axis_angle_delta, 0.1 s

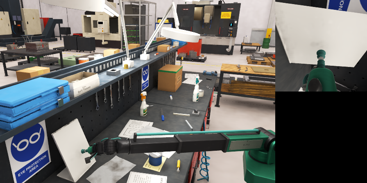R 1021 619 132, 92 0 -39, 37 34 87, 40. Camera 338 1439 837, 37 -87 -32, -92 -39 1

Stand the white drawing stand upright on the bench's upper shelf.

position: 1.7 0.0 -0.7; gripper: 0.0
